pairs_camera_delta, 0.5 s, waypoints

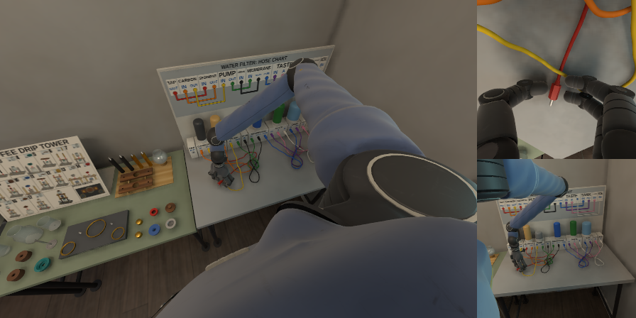R -107 140 1025, -1 63 77, 89 36 -28, 26, tips 0 -25 159, 15 23 160, -15 24 160. Base. Head -34 52. Camera 903, 0 -62 -79

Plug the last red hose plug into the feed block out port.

position x=+0 y=+3 z=+4 rotation rx=+0.2 ry=+0.2 rz=+0.5 grip=+1 thumb thumb_x=+0 thumb_y=+1 thumb_z=+0 index index_x=+0 index_y=+3 index_z=+2 middle middle_x=+0 middle_y=+1 middle_z=+0 | base forward=+0 left=+0 turn_left=+0.0 | head pan=+0.3 tilt=+0.0
